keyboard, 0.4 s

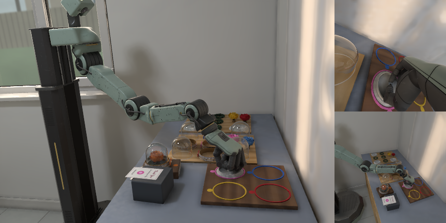R 196 528 1001, 0 100 0, 79 0 -62, 2, tips 22 39 129, 25 68 131, 8 54 78, -14 51 69. Base. Camera 550, -2 27 96, 100 8 0

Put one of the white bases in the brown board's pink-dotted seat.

> thumb -1 -4 1 index 0 4 2
